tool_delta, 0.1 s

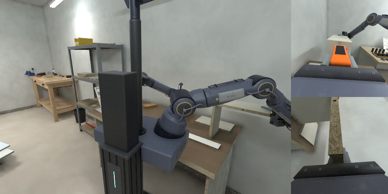R 721 328 845, -12 -1 99, 0 -100 -1, 17. L 401 325 1120, 75 -1 -66, -66 -2 -75, 42. Base. Camera 597, 0 27 96, 100 1 0

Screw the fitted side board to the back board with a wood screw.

R508501516500503499483 L501505520498500502490 B500500500
